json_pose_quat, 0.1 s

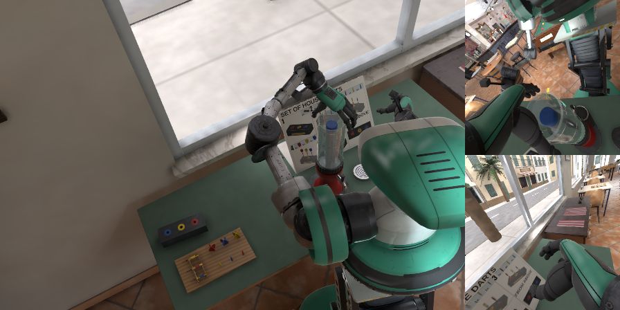R 554 -224 1127, 70 32 -64, 42 -91 0, 63, tips 15 8 124, 24 85 126, 7 86 125, -10 40 66, -22 39 59. L 464 21 1212, -4 0 -100, 69 72 -3, 96, tips 15 22 118, 21 -116 119, 4 -116 120, -12 -117 116, -28 -113 96. Base. Camera -445 357 2325, 61 2 -79, -16 -97 -15
{"right": {"position": [0.554, -0.224, 1.127], "rotation": [0.091, -0.884, -0.197, -0.414], "gripper": 0.063, "thumb": [0.015, 0.008, 0.124], "index": [0.024, 0.085, 0.126], "middle": [0.007, 0.086, 0.125], "ring": [-0.010, 0.040, 0.066], "little": [-0.022, 0.039, 0.059]}, "left": {"position": [0.464, 0.021, 1.212], "rotation": [0.020, -0.371, -0.928, 0.008], "gripper": 0.096, "thumb": [0.015, 0.022, 0.118], "index": [0.021, -0.116, 0.119], "middle": [0.004, -0.116, 0.120], "ring": [-0.012, -0.117, 0.116], "little": [-0.028, -0.113, 0.096]}, "base": [0.000, 0.000, 0.000]}

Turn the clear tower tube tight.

{"right": {"position": [0.554, -0.225, 1.127], "little": [-0.021, 0.040, 0.059]}, "left": {"position": [0.464, 0.021, 1.215], "rotation": [0.013, -0.137, -0.990, 0.014], "ring": [-0.012, -0.116, 0.116], "little": [-0.028, -0.114, 0.095]}}
